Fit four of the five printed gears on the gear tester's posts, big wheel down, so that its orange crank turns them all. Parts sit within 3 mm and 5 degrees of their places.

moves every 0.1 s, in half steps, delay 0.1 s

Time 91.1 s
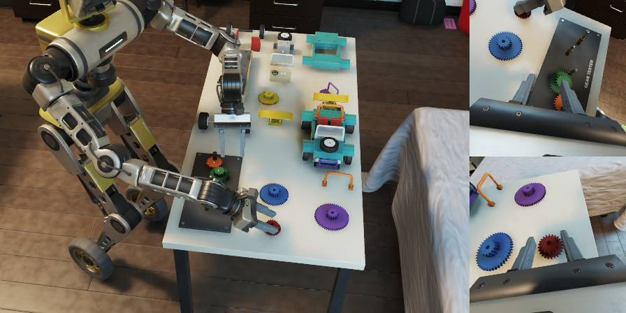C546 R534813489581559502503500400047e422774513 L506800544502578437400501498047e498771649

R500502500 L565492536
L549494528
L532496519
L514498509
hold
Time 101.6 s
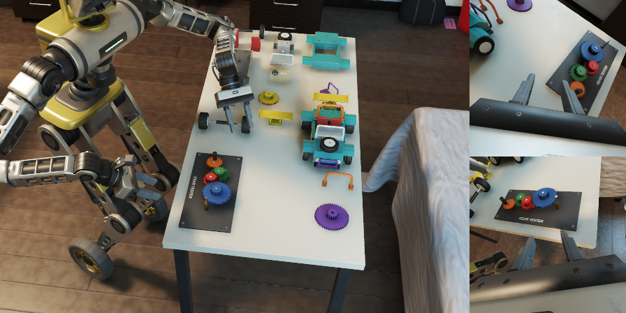C546 R451795506574564521527500404047e338766496 L512794568525571434407500465047e492771674

L540498600508482504500
L539500598508482504500
L537500600508480504500
L539502601508480504500
L539504601508480504500
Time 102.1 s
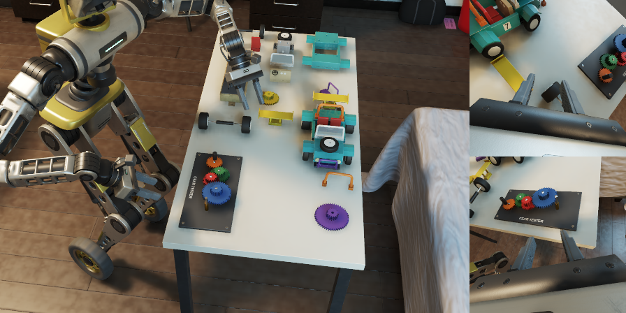C546 R451795506574564521527500404047e338766496 L523793596534576445415500448047e486756696

L537506600506480505500
L537508600506480505500
L535512594506482505500
L533518583506484505500
L525524566505486504500
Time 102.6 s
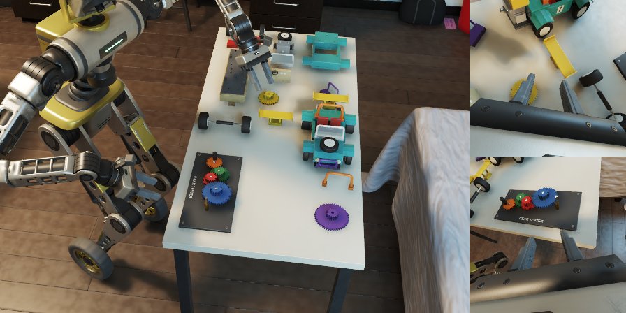C546 R451795506574564521527500404047e338766496 L533795623539581456426500433047e477733708

L517530545504490502500
L508524524
L503512510501498502500
hold
hold
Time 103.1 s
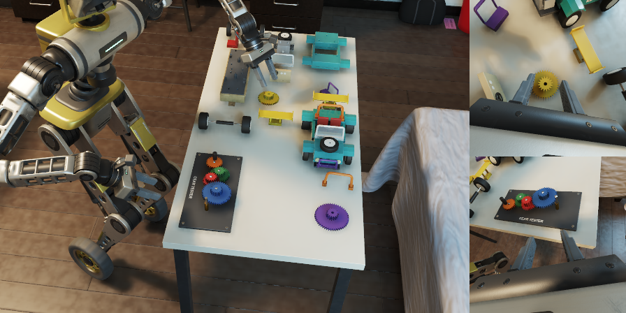C546 R451795506574564521527500404047e338766496 L537801634541583462431500427047e475728709

hold
L502520493500496500500
L506540491500490500500
L504550495500488500500
L502548496499490498500
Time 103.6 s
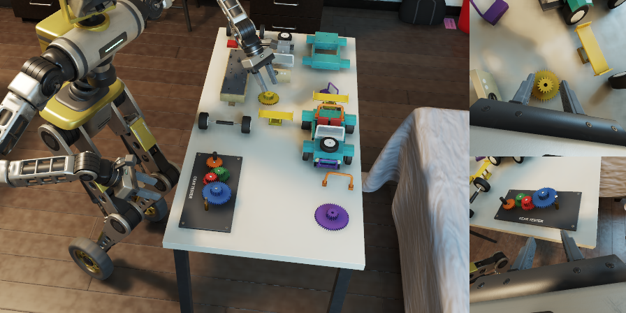C546 R451795506574564521527500404047e338766496 L537807633542583464435500424047e476732708

L502540499500494500500
L500530500
L500516500
hold
hold
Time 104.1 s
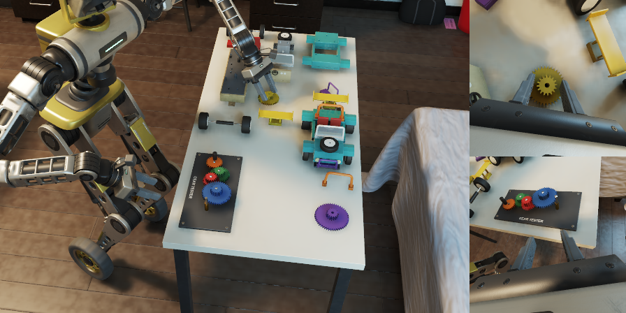C546 R451795506574564521527500404047e338766496 L537815633543583465438500422047e478739707

hold
L500498500500500500475
hold
L500500500
hold
L499482498500502500500
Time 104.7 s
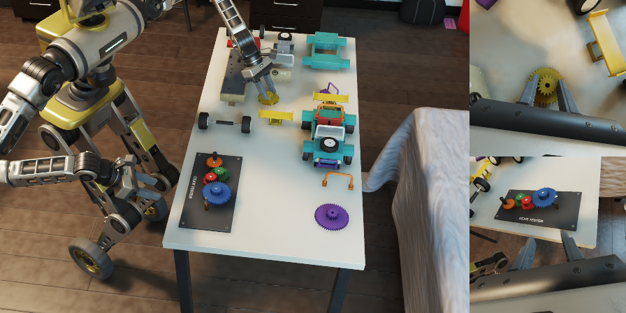C546 R451795506574564521527500404047e338766496 L537815633543583465438500422034e478739707

L497450492500504500500
L493424480500510500500
L484412465500516500500
L475414444500518500500
L469428426500520500500
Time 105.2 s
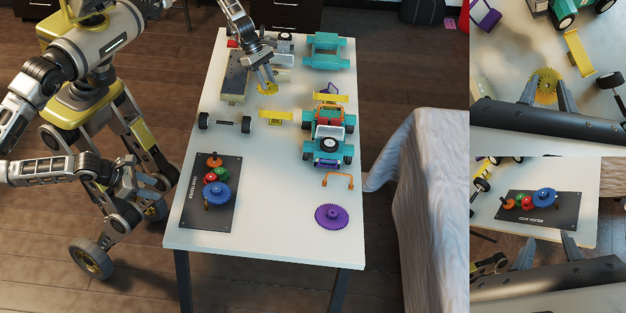C546 R451795506574564521527500404047e338766496 L535798627540583462431500428034e477734708

L465444414500520500500e535564466
L463458405500520500500e544578452
L460468400499520498500
L459480399500518500500
L459488399500518500500
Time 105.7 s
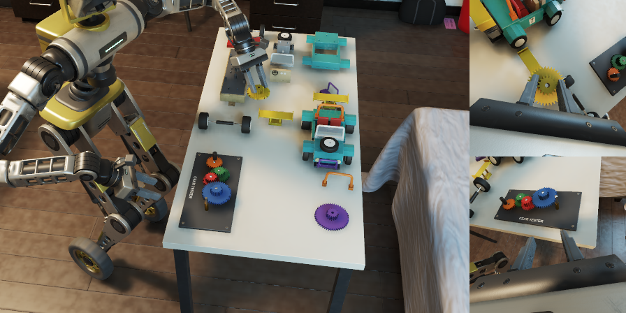C546 R451795506574564520527500404047e338766496 L525785602533583455419501442034e486751697

L459494399500520500500
L457498397500520500500
L457502397497518500500
L457504397497518500500
L457506400500520500500
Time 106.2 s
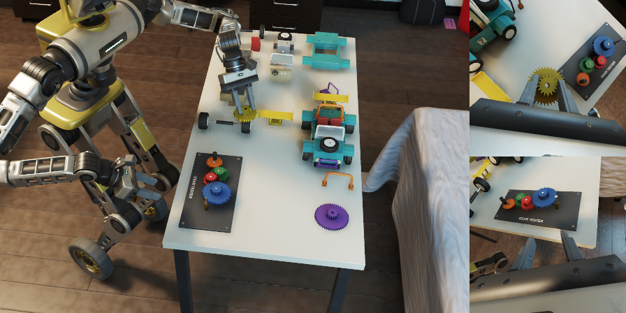C546 R451795506574564520527500404047e338766496 L513784573524583449409500458034e497765670

L457510400500520500500
L456510398500520500500
L457510397500520500500
L459510399497520500500
L458512401497518500500
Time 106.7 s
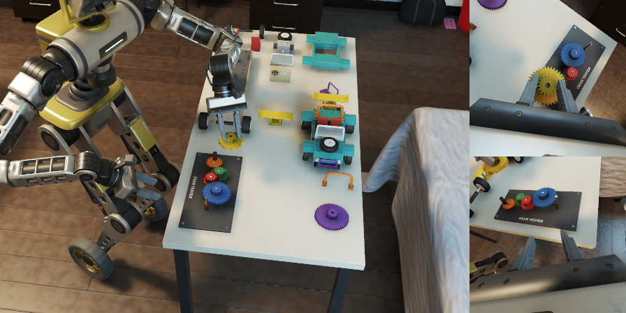C546 R451795505574564520526500404047e338766496 L502787544514583447403500476034e500769643

L458514401500518500500
L457516400500520500500
L458518401498520501500
L460520407497518500500
L466522418497514500500
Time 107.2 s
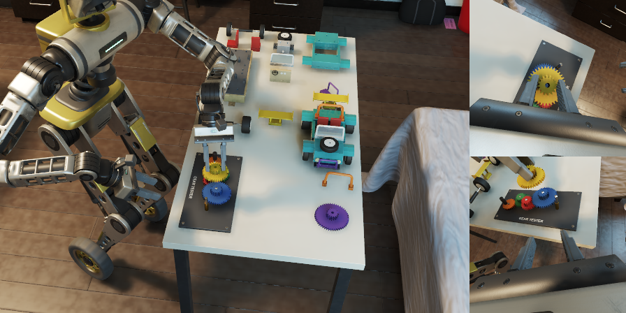C546 R451795506574564520527500404047e338766496 L490791517503583445400500494034e494767618

L473524435500510500500
L483528455500506500500
L492524476
L498512491
hold
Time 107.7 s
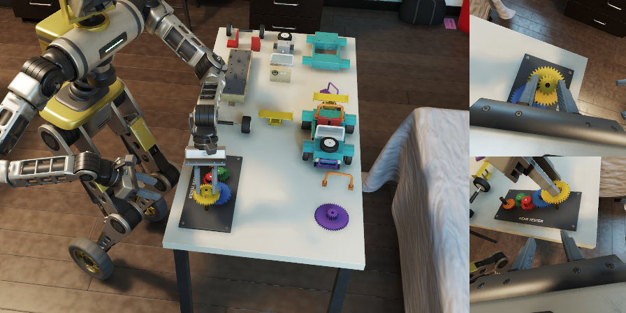C546 R451795506574564521527500404047e338766496 L485798504500583444400501501034e487765605

hold
L500508500
L500518500501500502500
L498524501
L498524501
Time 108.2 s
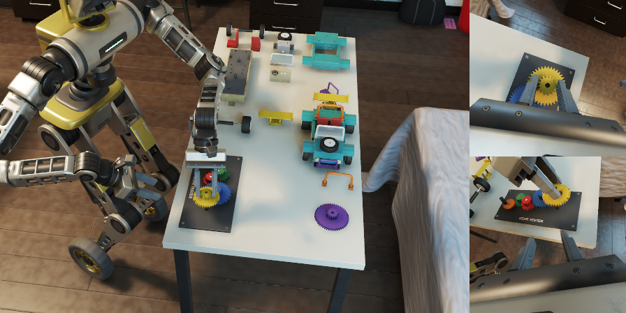C546 R451795506574564521527500404047e338766496 L485800503499583445400500501034e486766605

L502526499
L500520500
L500516500
L502512499
hold
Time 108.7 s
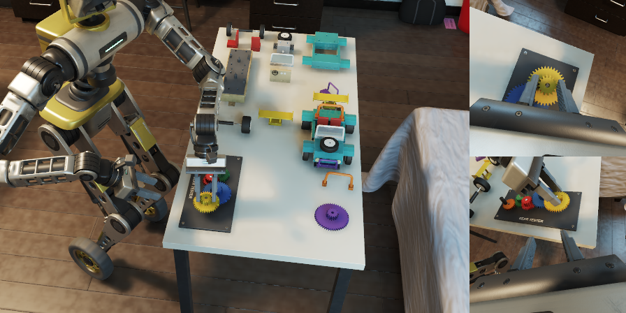C546 R451795506574564521527500404047e338766496 L485806503500583445400500501034e485769605

L500500500
hold
hold
L500500500500500500536
hold
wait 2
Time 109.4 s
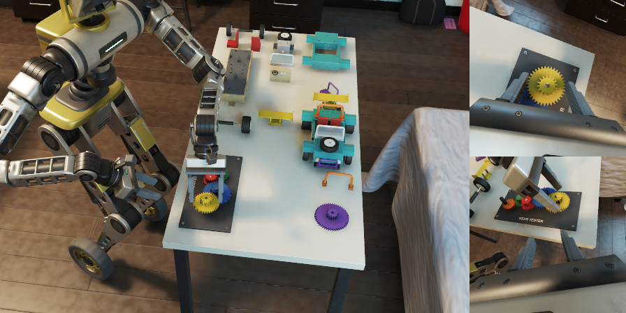C546 R451795506574564521527500404047e338766496 L485806503500583445400500501070e485769606

L501486502
L501458504
L501434514
L499422528
L500420540
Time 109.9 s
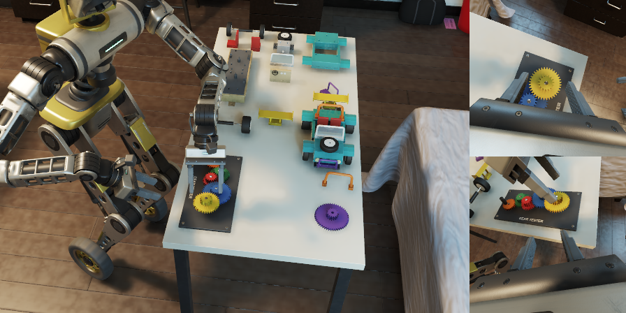C546 R451795506574564521527500404047e338766496 L485796506500583445400500501070e487766606

L501424547e525486526
L501438547e522490526
L501452542
L502468529
L500486513
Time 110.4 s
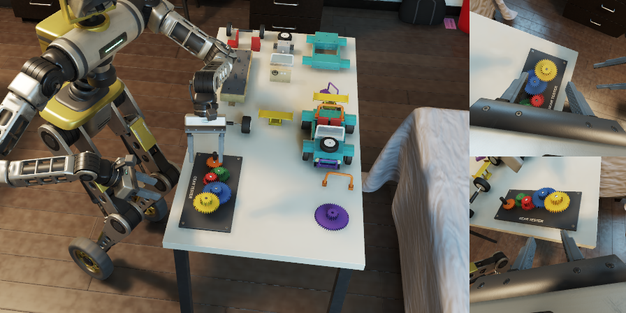C546 R451795506574564521527500404047e338766496 L485778518500583444400500501070e494761613

L500498503
hold
hold
hold
hold
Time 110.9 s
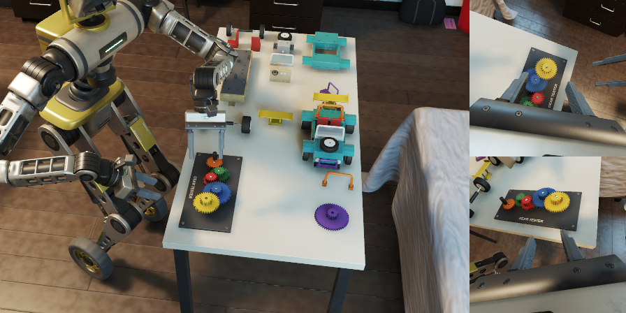C546 R451795506574564521527500404047e338766496 L485777519500583445400500501070e495761614

hold
hold
hold
hold
hold
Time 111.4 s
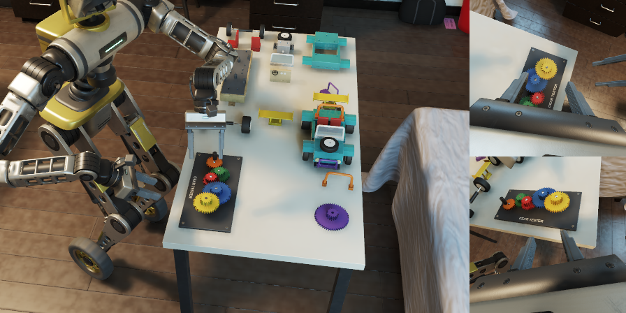C546 R451795506574564521527500404047e338766496 L485777519500583445400500501070e495761614

done
